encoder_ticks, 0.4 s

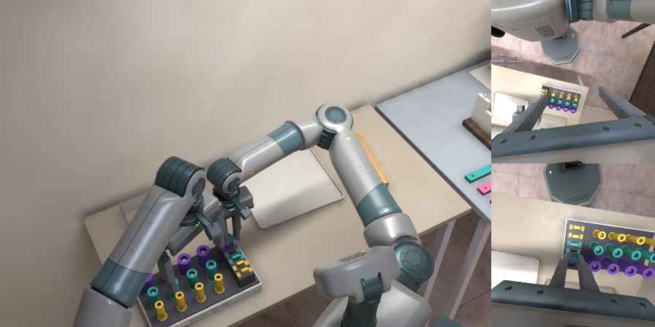R joints 103 34 -89 113 -77 94 -78, 529 -126 157, 0 -1 -100, 38 93 -1, 23. L joints 145 32 -88 102 144 -108 80, 369 134 488, 0 0 -100, 0 100 0, 128. Torso joints 614. Base. Camera -198 573 1550, 46 -49 -74, -76 -65 -4
3216,2432,1037,3339,1166,3112,1163,23,3693,2411,1051,3206,3682,824,2957,128,614,0,0,2048

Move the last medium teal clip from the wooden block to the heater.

3204,2432,1032,3345,1153,3104,1167,0,3693,2411,1051,3206,3682,824,2957,128,614,0,0,2048
